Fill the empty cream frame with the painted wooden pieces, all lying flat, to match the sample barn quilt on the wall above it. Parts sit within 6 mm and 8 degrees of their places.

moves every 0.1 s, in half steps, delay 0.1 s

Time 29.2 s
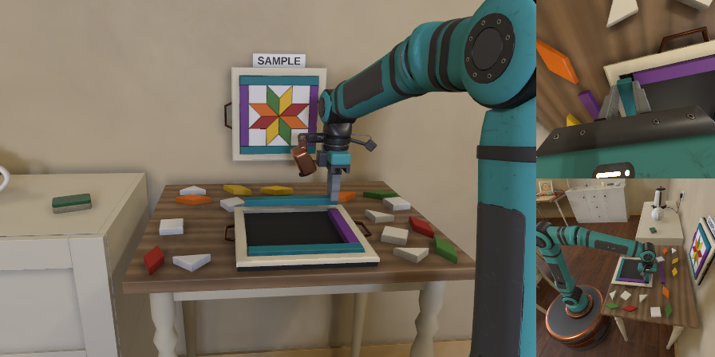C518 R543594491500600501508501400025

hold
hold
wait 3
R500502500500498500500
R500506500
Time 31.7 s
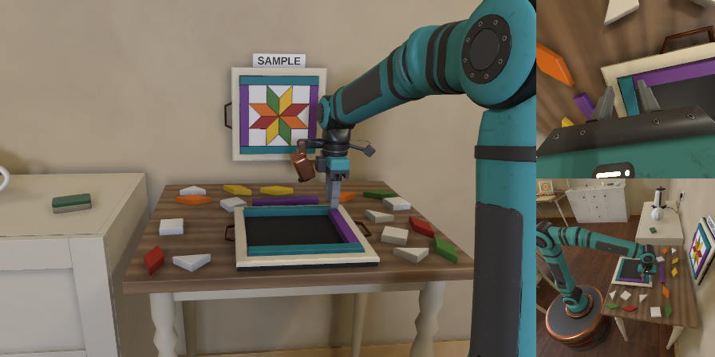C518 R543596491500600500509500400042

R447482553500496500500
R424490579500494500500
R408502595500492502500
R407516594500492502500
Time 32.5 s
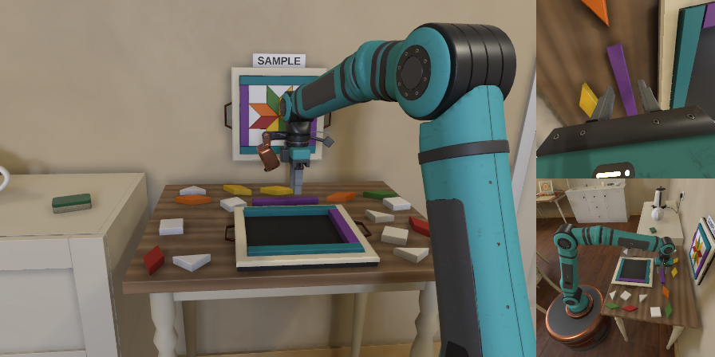C518 R520597515500600500515500401042

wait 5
R500498498
R502498498
hold
hold
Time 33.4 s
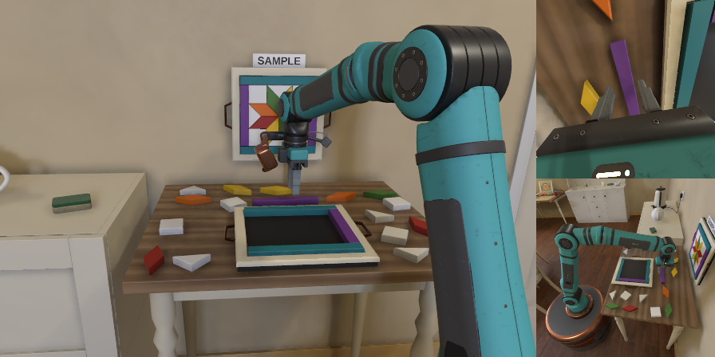C518 R520598515500600500515500401042

hold
R501510496
R503524494
R503530494
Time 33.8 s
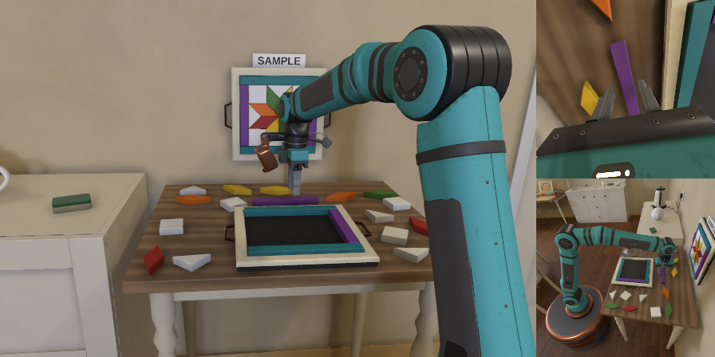C518 R520600515500600500515500401042

R503526496
R500516498
R500508498500500500460
hold
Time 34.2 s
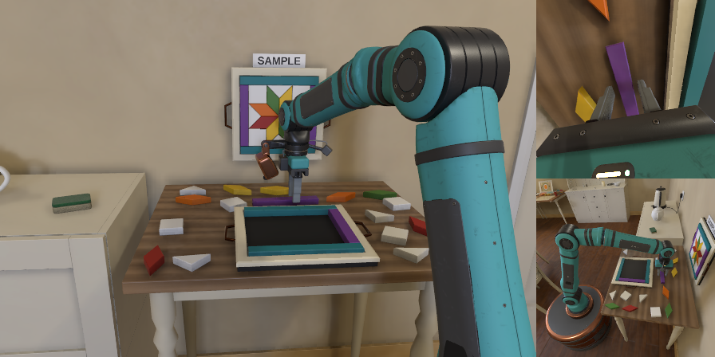C518 R520603515500600500515500401042

hold
R500498498
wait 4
R500494498
R500470498
R499446496500498500500
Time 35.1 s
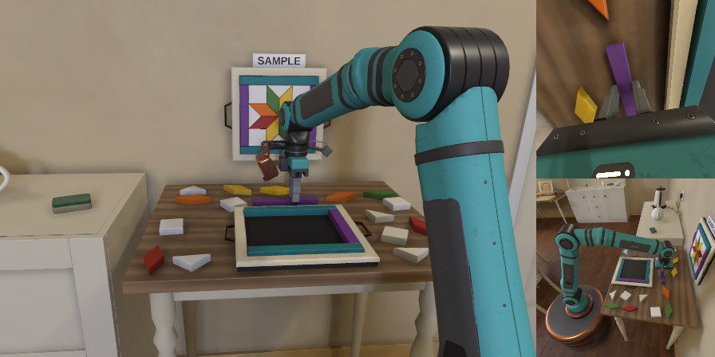C518 R520603515500600500515500401024

R494434487500492500500
R486440475500480500500
R472454452500458500500
R460466428500438500500
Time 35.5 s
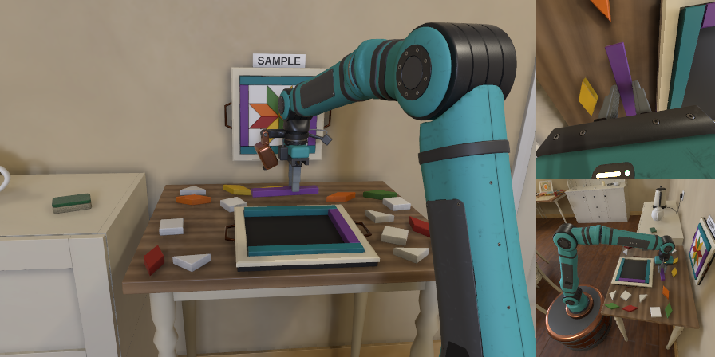C518 R519593512500600500523500403024

R449480409500422500500
R443488400500414500500
R441496396499410502500
R439498394499410502500
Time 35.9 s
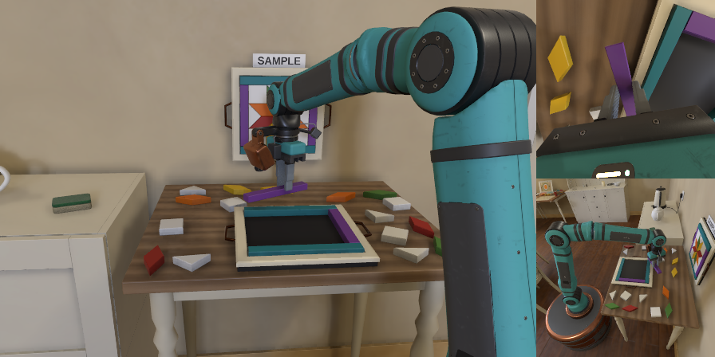C518 R511590499500600501560500420024

R439498394499408501500
R438498394500410500500
R441506400500414500500
R447514409500422500500
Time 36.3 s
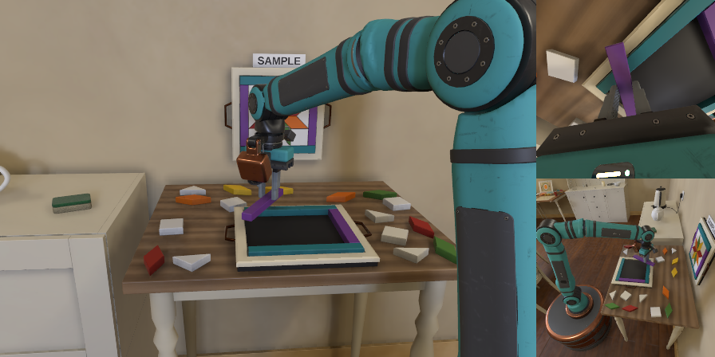C518 R500590480500600500594500465024

R461518429498438500500
R475514450498458500500
R486508474498478500500
hold
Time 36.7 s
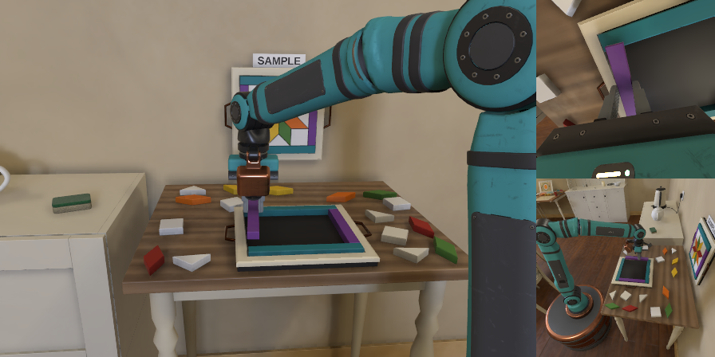C518 R492594466500600500600500507024

hold
hold
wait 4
R502500498
R502504498
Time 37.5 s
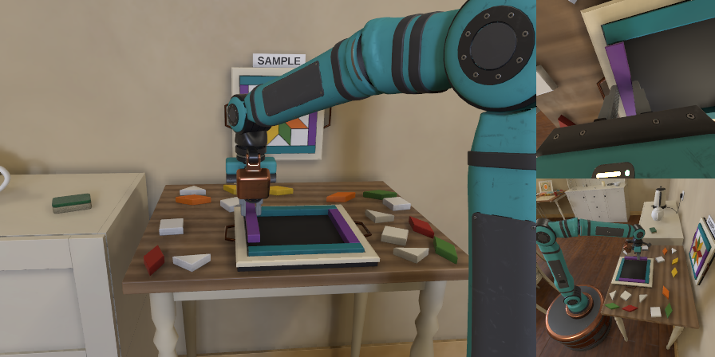C518 R491594466500600500600500509024

R502510498
R500514500
R500520498
R498524498
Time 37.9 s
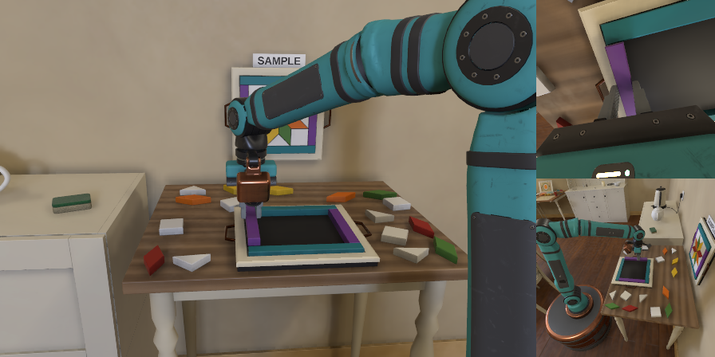C518 R491597466500600500600500509024

R498520498
R500510498
hold
hold
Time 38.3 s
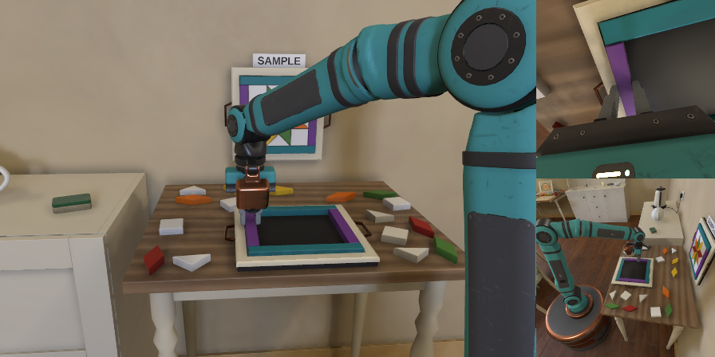C518 R491600466500600500600500509024

hold
R500498498500500502510
R500498498500500502508
hold
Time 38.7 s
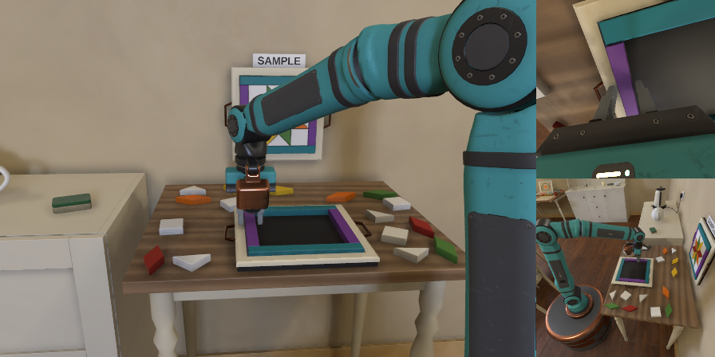C518 R491600466500600500600500509034

R502498500
hold
hold
hold
R502482498
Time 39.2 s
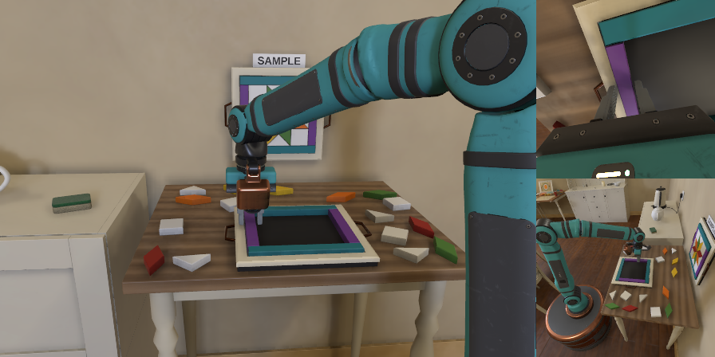C518 R491600466499600500600501509032

R498466498500500500538
R484460501
R464468503
R427478507500496500500
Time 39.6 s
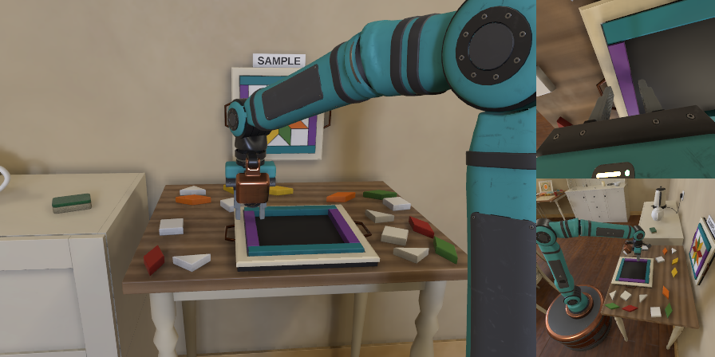C518 R490596466499600500600501509056

R392486512500494500500
R362490515502492500500
R347498516500492500500
R347508516500492500500
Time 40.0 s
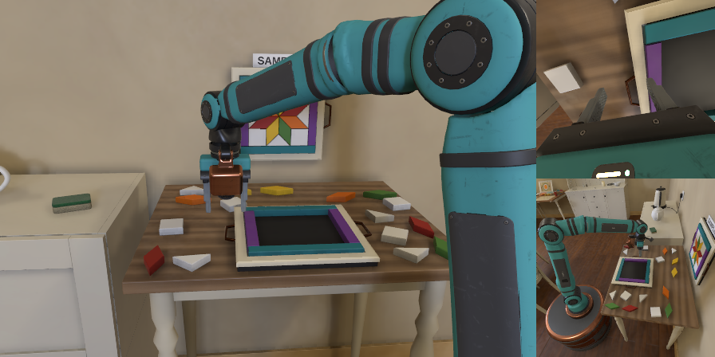C518 R474593468500600500599500512070

R359520516500492500500
R391524511500494502500
R426520507500496502500
R465510502
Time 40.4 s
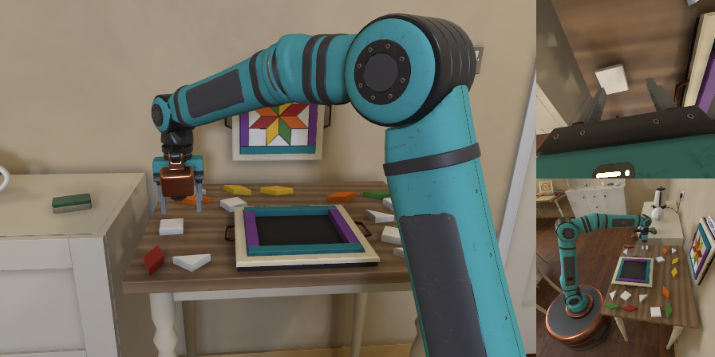C518 R446596471501600500599499517070

R488502500502498502500
hold
hold
R502498500
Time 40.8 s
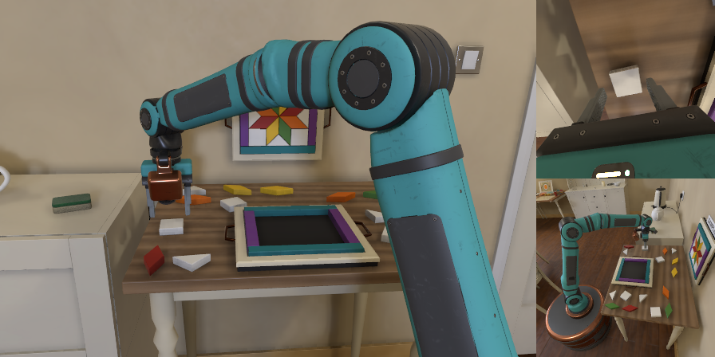C518 R443597471500600500598500518070

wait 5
R504496501
hold
hold
hold
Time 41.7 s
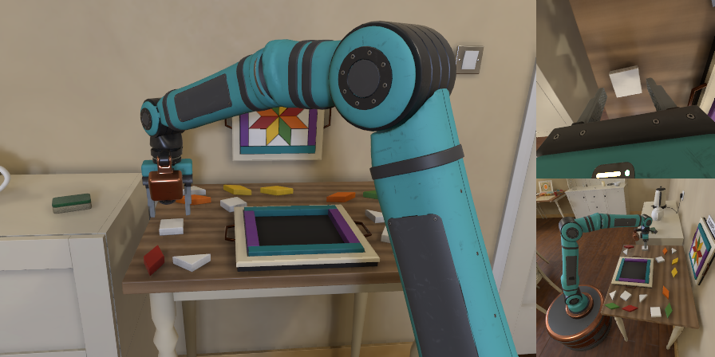C518 R444597471500600500598500518070

R504510499
R505524497
R505530497498502500500
R502526498
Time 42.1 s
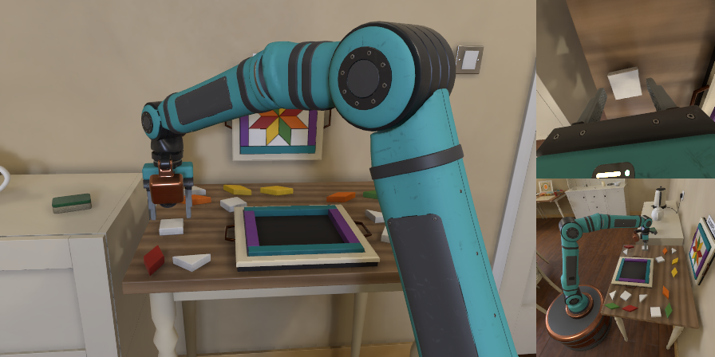C518 R444601471500600500598500518070

R502514498
R502506498500500500460
R502500498502500500460
R502498500500500500460
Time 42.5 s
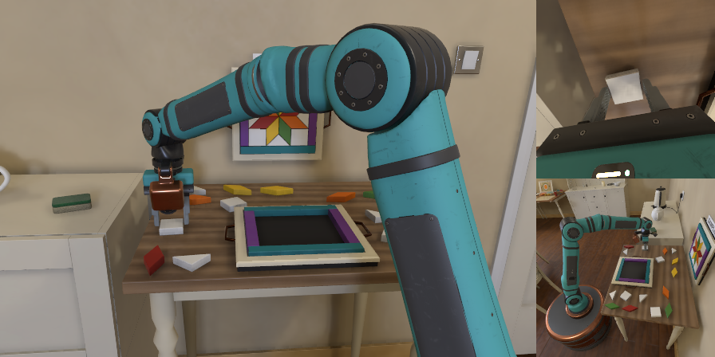C518 R444603471500600500599500517054

R502498500500500500490
R502498500500500500490
R502498498500500500490
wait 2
R502494498
R502472498
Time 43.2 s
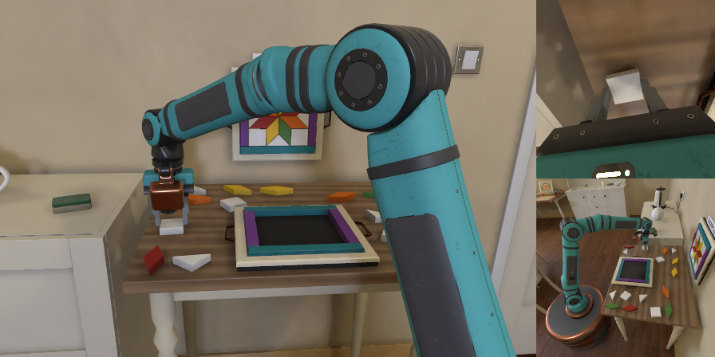C518 R444603471500600499599500517053

R504446499
R519432493
R539436484
R575452468500502500500
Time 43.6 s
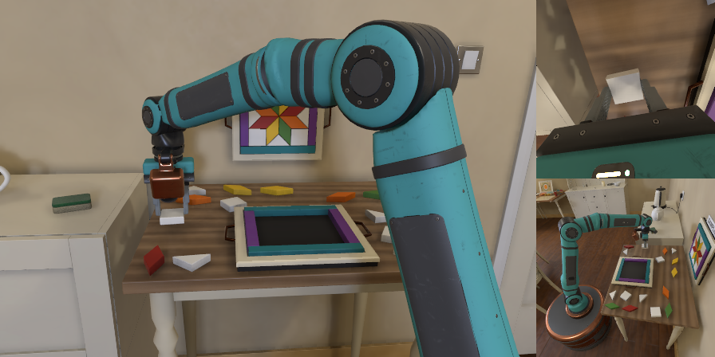C518 R446594470500600499599500517053

R607464454502504500500
R638478442502506500500
R652488436500506500500
R658496433498506500500
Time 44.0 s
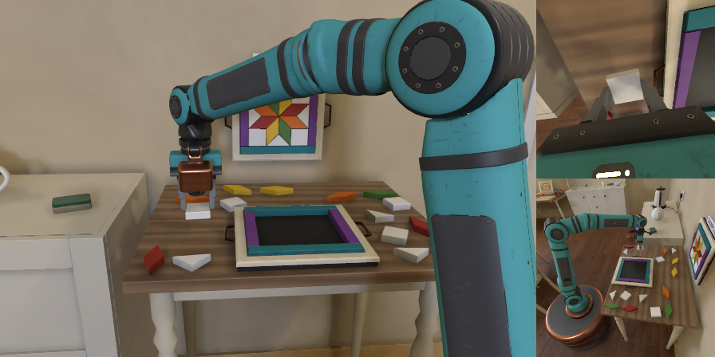C518 R468589461499600500599501514053

R657500434498508500500
R652508436500508498500
R638516440500506498500
R608520453500504498500
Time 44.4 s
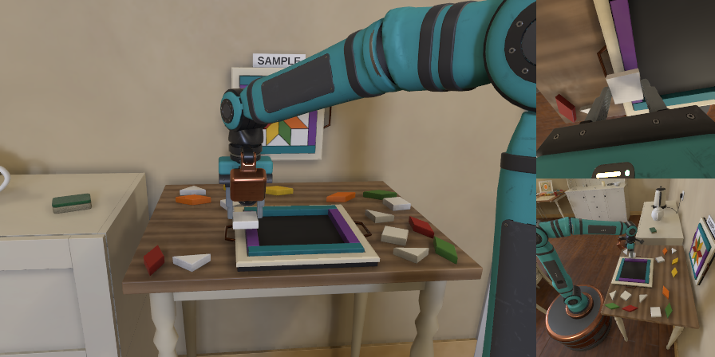C518 R492590451499600500599501510053

R573518469
R538512484
hold
hold
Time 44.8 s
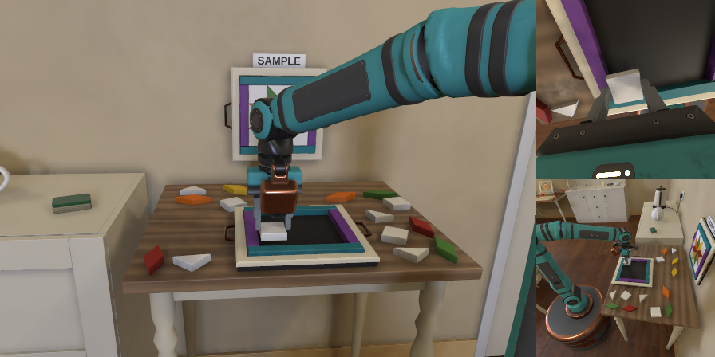C518 R504594446500600500600500509053

hold
hold
hold
hold
hold
R500498498
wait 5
R500500498
R500504500
R500508500
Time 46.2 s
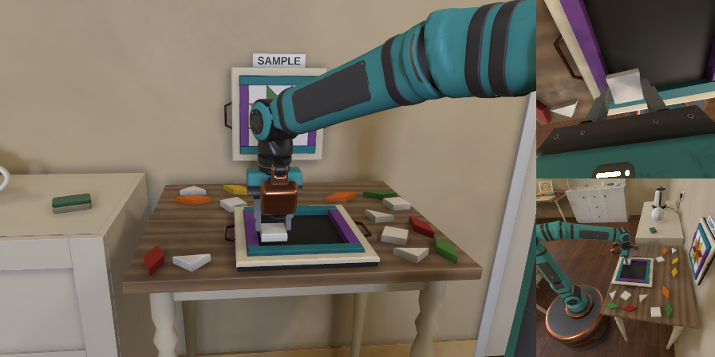C518 R504594445500600500600500509053

R500514498
R499518494
R495518489
R495512489
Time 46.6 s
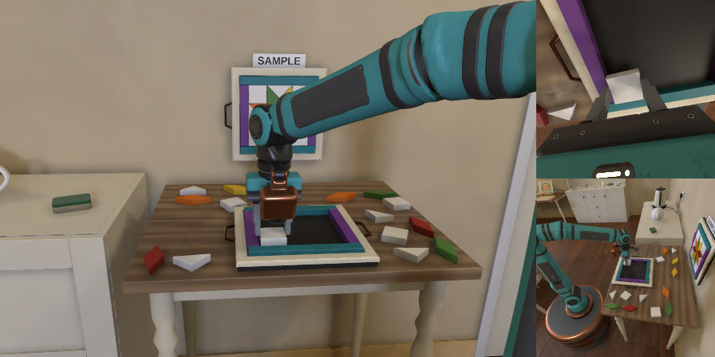C518 R504597445500600500600500509053

R497506494
hold
hold
hold
R500498498500500500510
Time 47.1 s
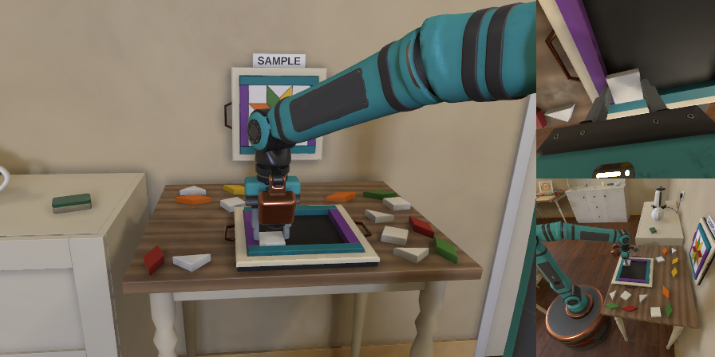C518 R503598444500600500600500509053

R500498498500500500508
hold
hold
hold
